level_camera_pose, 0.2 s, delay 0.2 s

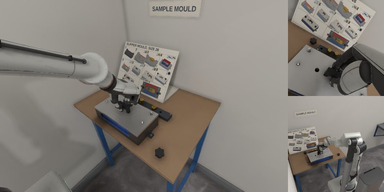R -125 428 503, -12 99 5, 68 4 74, 8, tips 21 53 176, 33 84 178, 9 80 177, -15 61 79, -31 59 72. Base. Camera 525, -4 59 81, 100 6 0
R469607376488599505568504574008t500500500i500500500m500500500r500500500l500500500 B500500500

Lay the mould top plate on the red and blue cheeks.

R469608376488599505568504574000t503519494i498490497m500493496l501500500
